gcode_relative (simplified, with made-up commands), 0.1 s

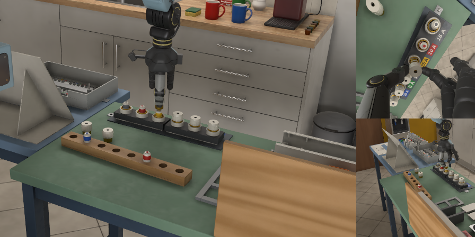R 861 0 112, 7 4 -100, 86 50 8, 28, tips 0 -27 175, 30 94 176, 0 24 177, -30 94 177. Camera -410 -792 742, 79 45 -43, 51 -86 5

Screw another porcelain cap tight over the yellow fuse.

G91 G1 X0.0 Y0.0 Z-2.0 A0.0 B0.0 C0.0 S13.0
